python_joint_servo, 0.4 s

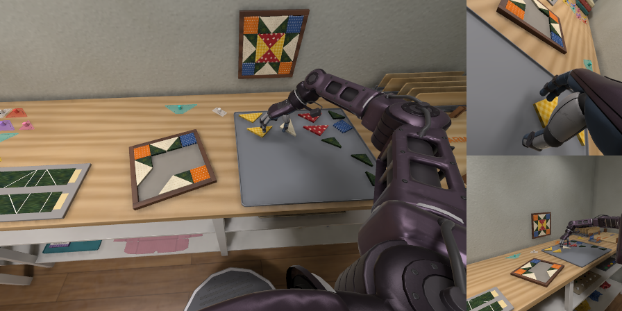R joints 81 56 -92 62 127 -65 -75, 546 -311 55, 0 1 -100, 36 93 1, 58, tips 12 4 105, 20 74 105, 5 75 105, -8 34 55, -18 33 50. Torso joints 624. Base. Head -17 52. Camera 123 -26 518, 59 -18 -78, -29 -96 0
arm.servo_j([1.416, 0.976, -1.613, 1.076, 2.213, -1.136, -1.307])
arm.gripper.move(0.058)
arm.move_thumb(0.012, 0.004, 0.105)
arm.move_index(0.020, 0.074, 0.105)
arm.move_middle(0.005, 0.075, 0.105)
arm.move_ring(-0.008, 0.034, 0.055)
arm.move_little(-0.018, 0.033, 0.050)
torso.move(0.624)
base.move(0.000, 0.000, 0.000)
head.move(-0.299, 0.900)

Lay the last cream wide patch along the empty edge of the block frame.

arm.servo_j([1.419, 0.975, -1.615, 1.082, 2.210, -1.133, -1.301])
arm.move_little(-0.018, 0.033, 0.049)
base.move(0.006, -0.092, 0.077)
